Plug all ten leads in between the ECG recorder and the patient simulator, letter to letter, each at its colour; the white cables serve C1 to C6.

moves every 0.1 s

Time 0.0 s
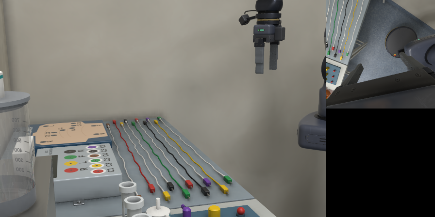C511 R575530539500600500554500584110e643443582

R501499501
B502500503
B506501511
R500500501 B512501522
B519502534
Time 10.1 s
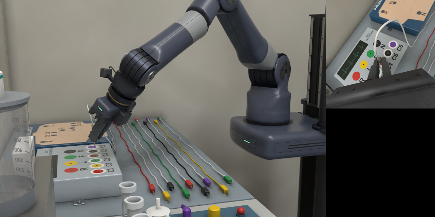C511 R456568500448579532552500585011e539477531

R501506502500500500500
hold
hold
hold
R500503501
R500507501
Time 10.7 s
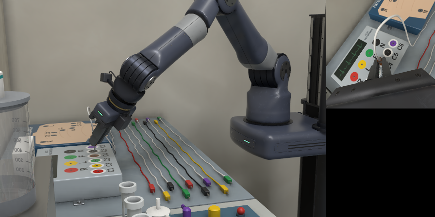C511 R456570500448579532552500585011e538478531

R500509501
R501509501
R501511502
R501514502
R502515501
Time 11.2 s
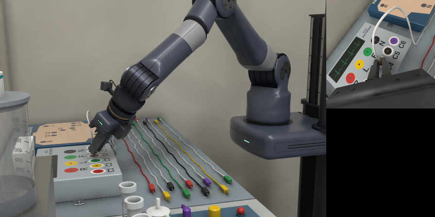C511 R455575500447578532552500585011e537481529

R502514501
hold
hold
R502503502
R502497502
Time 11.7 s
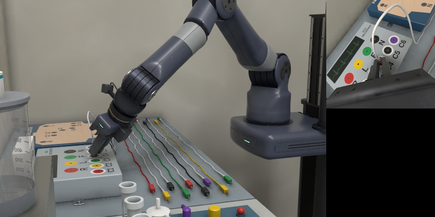C511 R456576500446577533552500585011e537482529

R502496502
R502495501
hold
hold
R502497501499500499510
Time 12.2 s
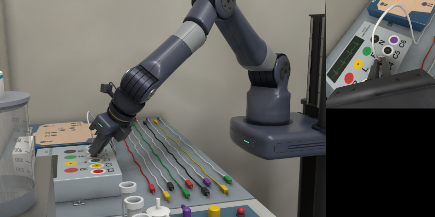C511 R456576500447578532552500585012e537481529

R502498501499500499507
hold
R501498500
R507487497
R515474493500499500500
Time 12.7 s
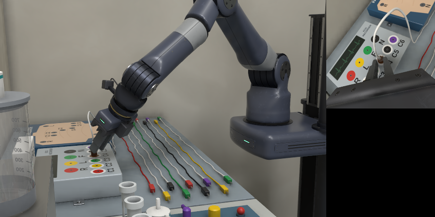C511 R458572498448579532552500585018e538480530

R523464491503495497503
R527460494507490492500
R523463512510485488500
R516472532511482486500
R508483546512480485500
